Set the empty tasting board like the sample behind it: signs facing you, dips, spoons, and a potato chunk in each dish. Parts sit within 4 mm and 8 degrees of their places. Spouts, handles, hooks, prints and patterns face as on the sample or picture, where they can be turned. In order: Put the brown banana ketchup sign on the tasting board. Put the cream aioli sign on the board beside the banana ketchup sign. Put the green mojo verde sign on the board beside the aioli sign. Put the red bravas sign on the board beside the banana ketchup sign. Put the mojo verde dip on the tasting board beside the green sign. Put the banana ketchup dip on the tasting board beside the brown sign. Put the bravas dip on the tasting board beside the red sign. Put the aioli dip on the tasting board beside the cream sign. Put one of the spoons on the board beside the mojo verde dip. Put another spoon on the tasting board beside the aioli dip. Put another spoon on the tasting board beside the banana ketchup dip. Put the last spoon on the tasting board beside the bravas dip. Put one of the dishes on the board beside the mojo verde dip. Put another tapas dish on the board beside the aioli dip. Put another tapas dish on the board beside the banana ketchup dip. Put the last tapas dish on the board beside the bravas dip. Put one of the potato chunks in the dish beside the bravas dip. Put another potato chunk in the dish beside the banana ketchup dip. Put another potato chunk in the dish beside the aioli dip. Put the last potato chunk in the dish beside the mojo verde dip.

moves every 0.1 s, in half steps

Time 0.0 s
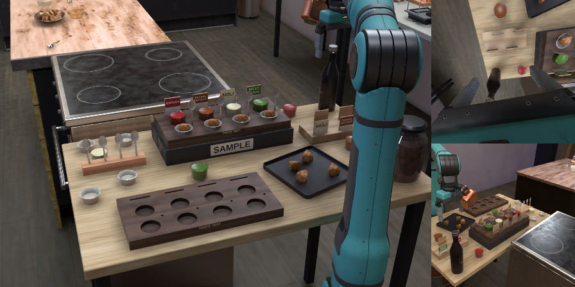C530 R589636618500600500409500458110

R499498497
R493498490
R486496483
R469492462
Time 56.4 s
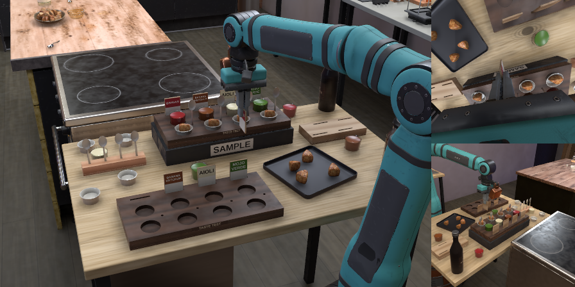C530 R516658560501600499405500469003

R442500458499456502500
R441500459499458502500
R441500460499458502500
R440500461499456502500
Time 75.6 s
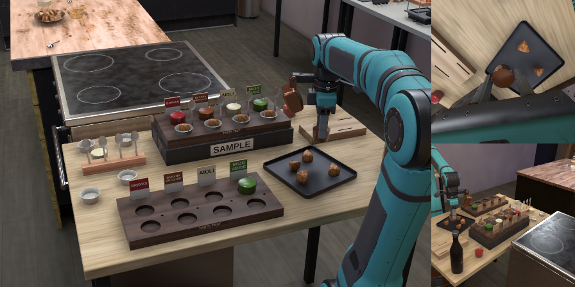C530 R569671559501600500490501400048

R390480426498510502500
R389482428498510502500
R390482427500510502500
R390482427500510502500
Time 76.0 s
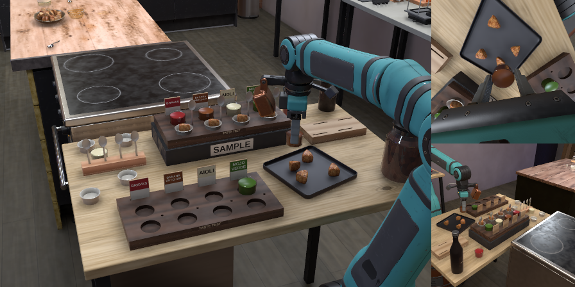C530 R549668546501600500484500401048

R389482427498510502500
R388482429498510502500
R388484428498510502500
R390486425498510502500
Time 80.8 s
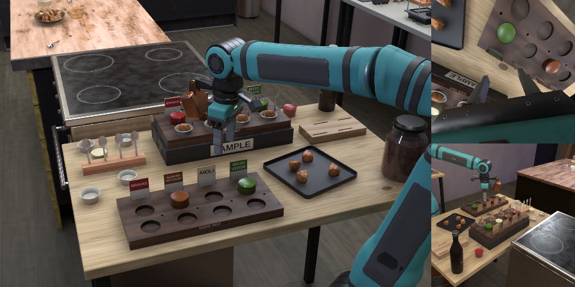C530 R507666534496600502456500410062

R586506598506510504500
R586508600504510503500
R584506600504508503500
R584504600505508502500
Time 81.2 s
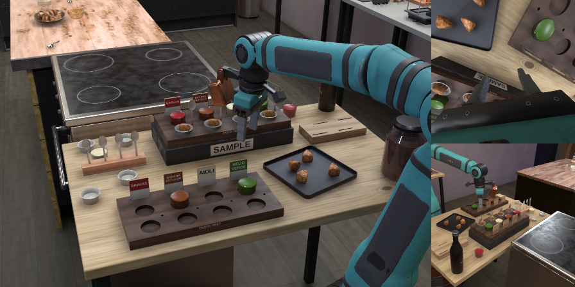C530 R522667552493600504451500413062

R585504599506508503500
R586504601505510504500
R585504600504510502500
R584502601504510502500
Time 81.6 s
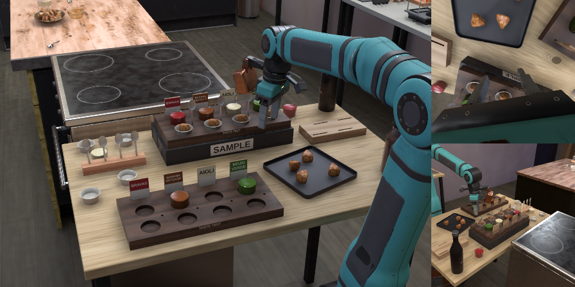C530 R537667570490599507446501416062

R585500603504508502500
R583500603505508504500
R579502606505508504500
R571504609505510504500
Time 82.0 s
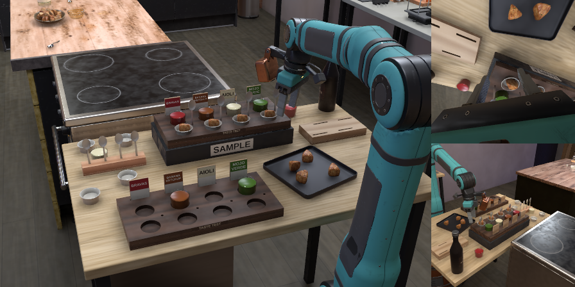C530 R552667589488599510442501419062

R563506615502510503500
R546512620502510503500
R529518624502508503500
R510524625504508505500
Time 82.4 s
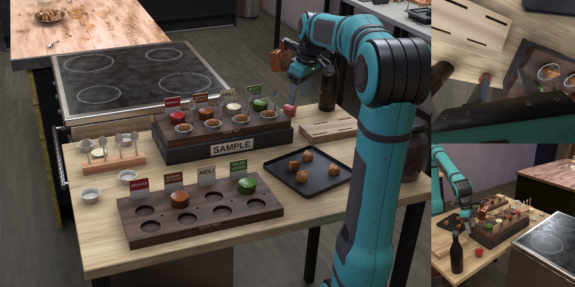C530 R561669610486598511437500422062

R496530622
R487544607503504503500
R486552585
R489550552503502500500
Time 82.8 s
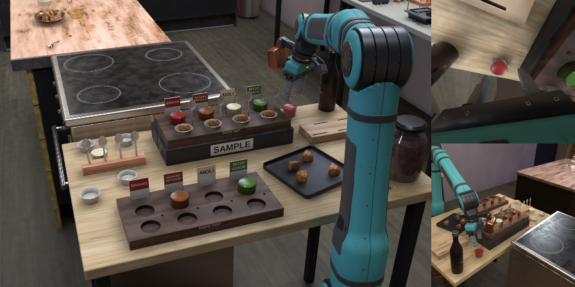C530 R560677631484598513435499424062

R494538524
R498522504
hold
hold
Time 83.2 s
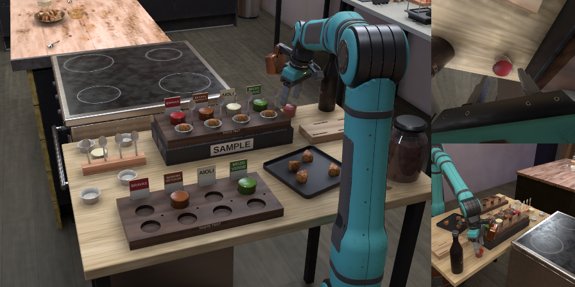C530 R559682634484598514434500424062

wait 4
R497496497
hold
hold
hold
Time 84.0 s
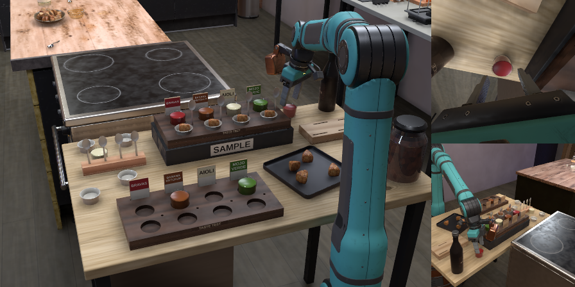C530 R559682634484598514434500424062

R499504496
R499510496
R500522497
R500528497
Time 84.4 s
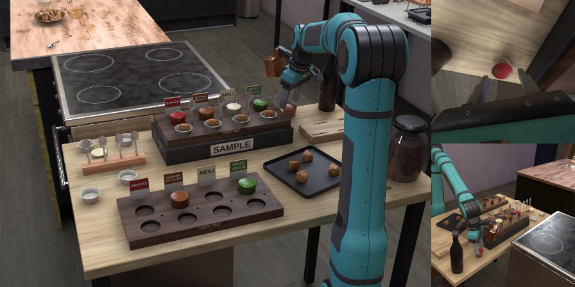C530 R559685634484598514434500424062

R500526497
R500518497500500500497
R500510497
R500506497500500500497
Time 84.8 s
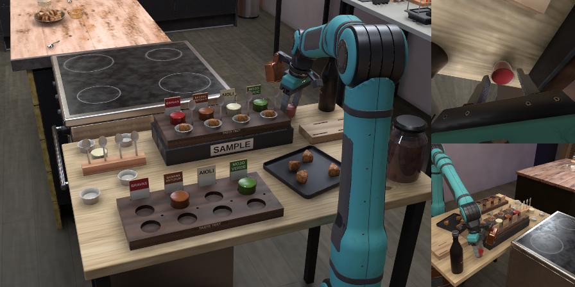C530 R559689634484598513434500424055

hold
R499498498500500500497
hold
R499498498500500500497
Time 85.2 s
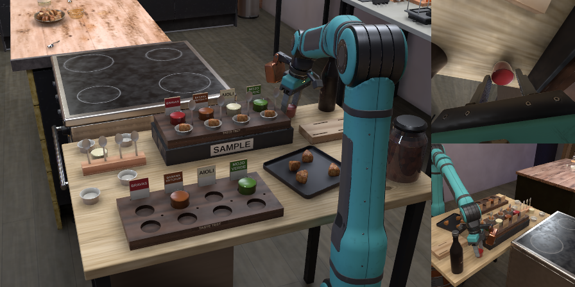C530 R559689634484598513434500424049

hold
R500498497500500500497
hold
R500494497500500500497
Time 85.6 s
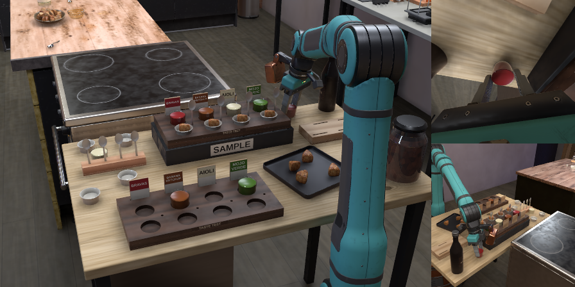C530 R559689634484598513434500424048

R500484497
R500468494
R503442476
R506424452
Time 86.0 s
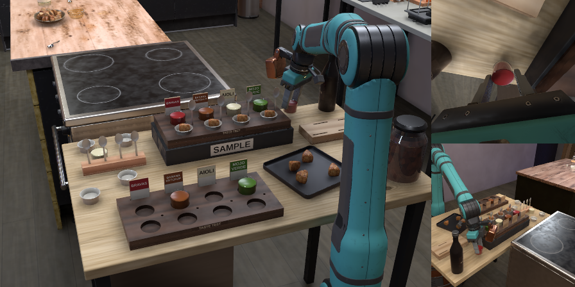C530 R560683632484598513434500424047

R508416421503502500500
R509422400
R504432383500504500500
R496440378
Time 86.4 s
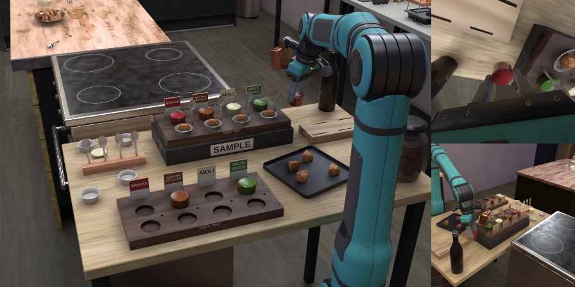C530 R561670614484598514433500426047

R482452374499504499500
R470460377500504500500
R453470378500504500500
R441478383499504501500
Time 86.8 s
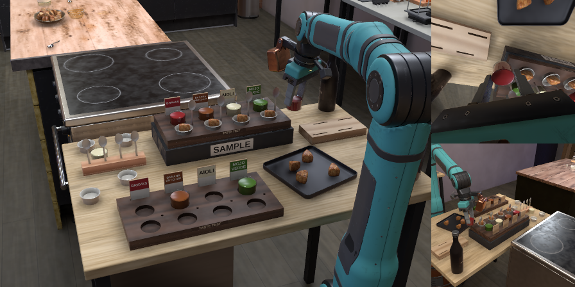C530 R555663591485598515431501427047

R430486387
R422492392499504501500
R416494395500504500500
R409496398500504500500
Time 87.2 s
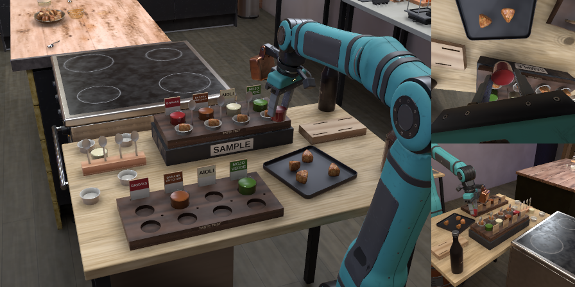C530 R540662572486598515429501429047

R407496401499504501500
R404496404499504501500
R404496406499504501500
R404498407
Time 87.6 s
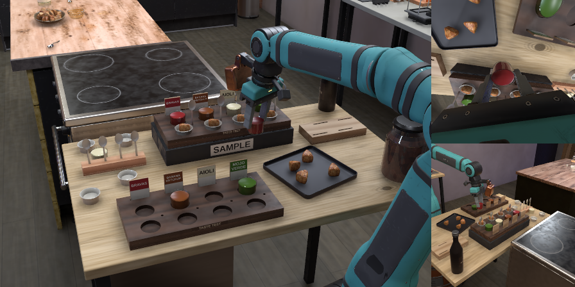C530 R523662555486598515428501431047

R403498407499504501500
R400498408
R399498409499504501500
R399498409499504501500
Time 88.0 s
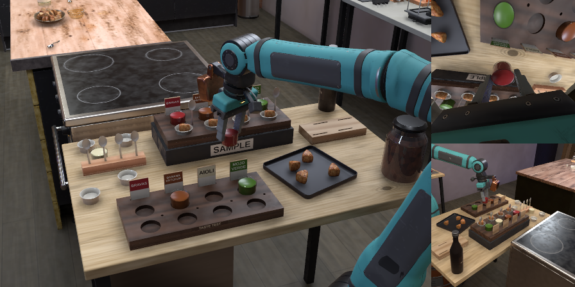C530 R505662538487598516426501433047

R398498410
R397498408499504501500
R397498408
R398500407499504502500
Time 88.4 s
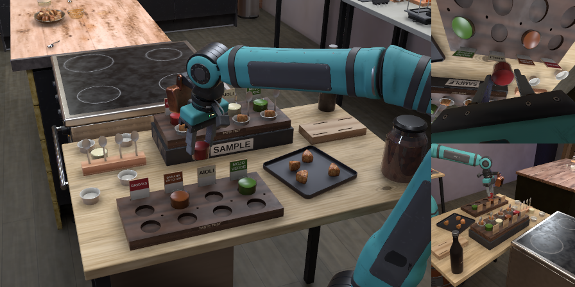C530 R487662522487598516424501435047

R398504410499504502500
R398510410
R399520412499502502500
R400532417499502502500
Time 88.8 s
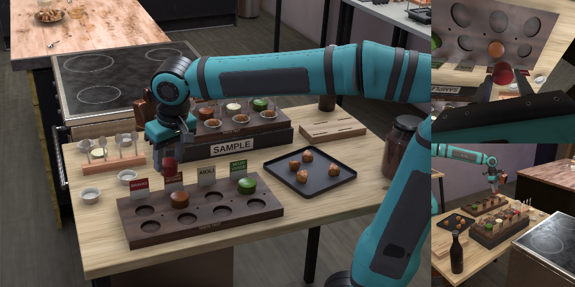C530 R469665506487598516423501436047

R412552430
R427564447499502502500
R454560468
R477546484
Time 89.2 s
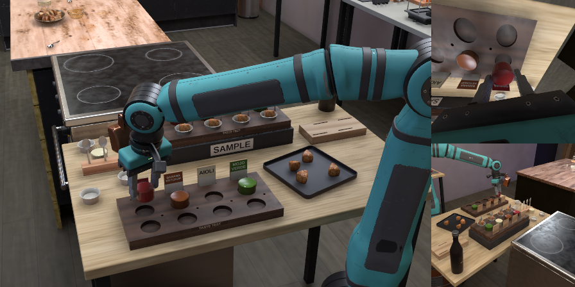C530 R457676497488598516422501437047

R494524495
hold
hold
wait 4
R504498501
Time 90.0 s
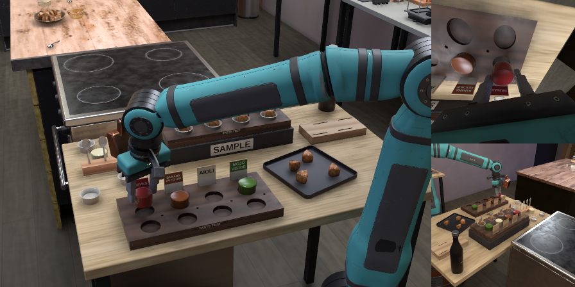C530 R457678497487598516422500437047

hold
hold
hold
R501504498
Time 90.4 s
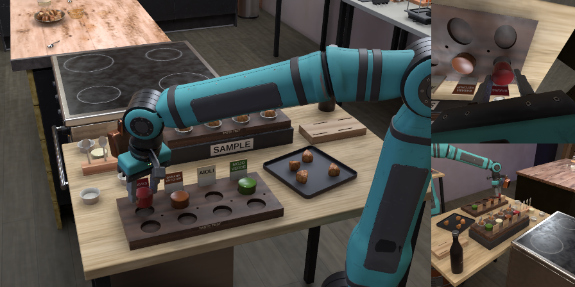C530 R457678497487598516422500437047

R501512498
R501524498
R503530500
R504528498
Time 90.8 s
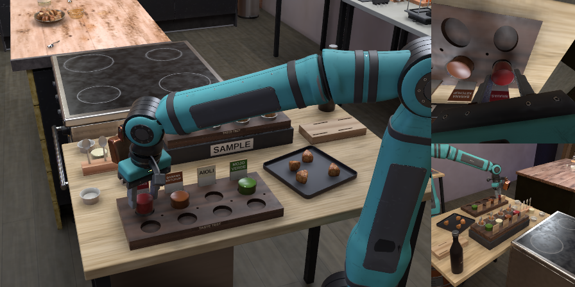C530 R457683497487598516422500437047

R503522500499500502500
hold
hold
hold
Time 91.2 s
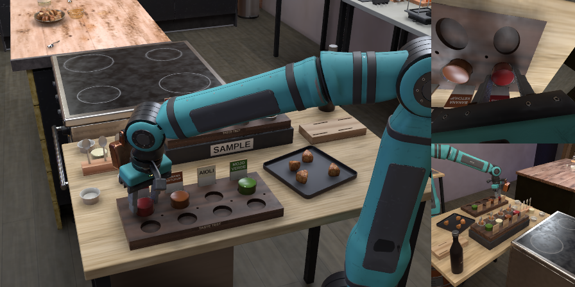C530 R457686498487598515422499437047

R501498498500500500511
hold
hold
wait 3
R503486500
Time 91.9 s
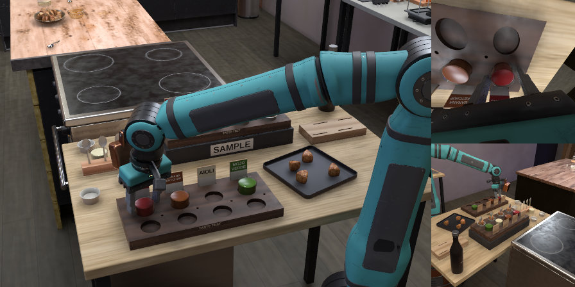C530 R457686497487598515422499437058

R503470500
R502440501
R499420507498502499500
R490412525498504499500
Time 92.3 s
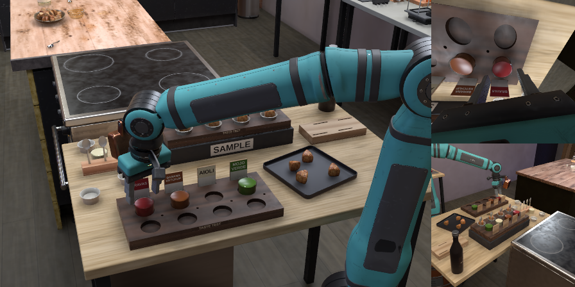C530 R457677498487598515422499437058

R480420548497506497503
R466436572494510498500
R456450593492512497500
R448464603492514497500
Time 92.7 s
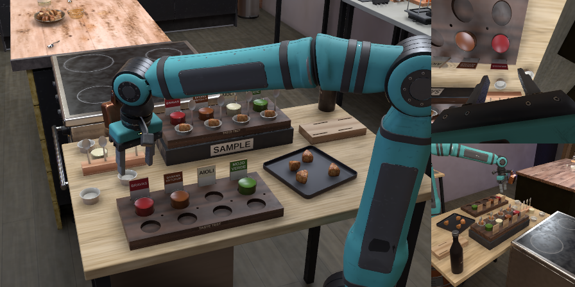C530 R451665510489599512419498442061

R445472608493514495500
R444478610495514497500
R445482610495514497500
R444484609495514497500
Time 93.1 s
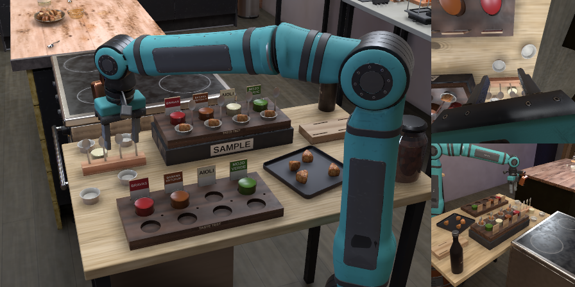C530 R441660530493599508414498449061

R443484608493514496500
R442490608493514496500
R441496607495514497500
R441512600496514496500
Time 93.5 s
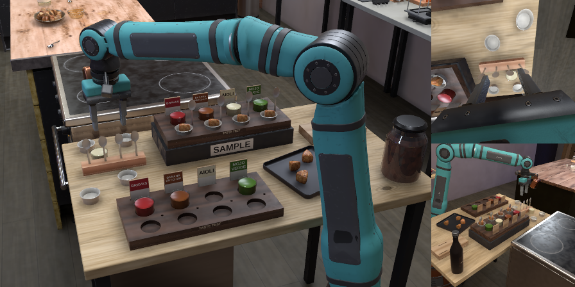C530 R430659550496600504410498457061

R444528591495514496500
R449552565495512496500
R462572538497510497500
R477586510497508497500
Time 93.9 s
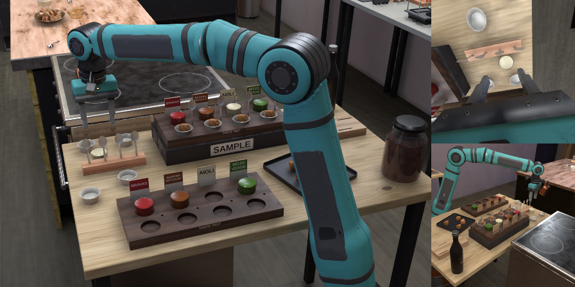C530 R420667563499600501406500465061

R487590495498506499500
R495572492
R500550494500502500500
R503522497
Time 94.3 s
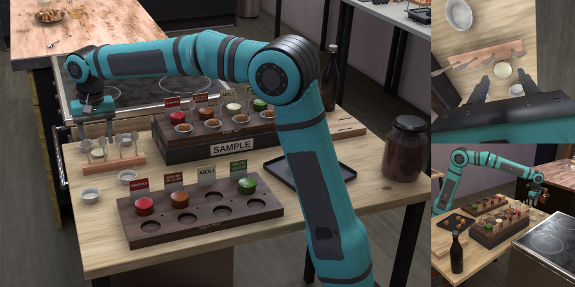C530 R418682562500600500405500467061

hold
R503498499
hold
hold
R502502501
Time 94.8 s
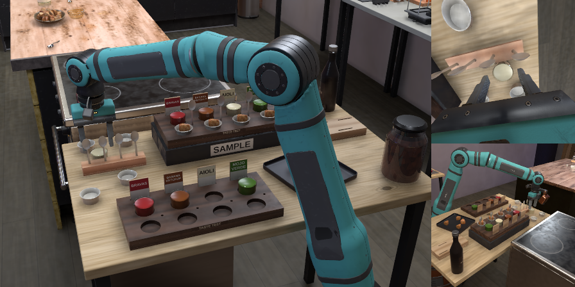C530 R418683562500600500405500468061

R502508501
R502520501
R503528499
R503528499
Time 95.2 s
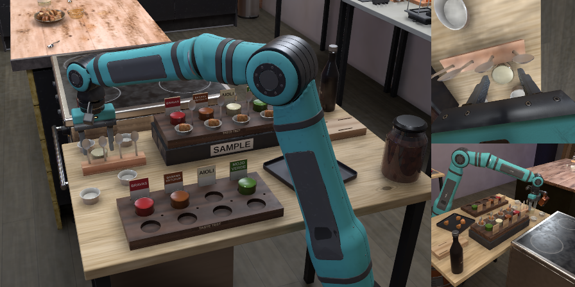C530 R418687562500600500405500468061

R503520499499500502497
R503510499
R503504499500500500497
hold
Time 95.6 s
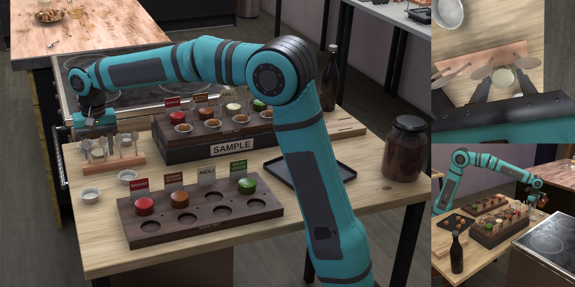C530 R418690562500600500405500468055

R503498499500500500497
hold
R502496501500500500497
hold
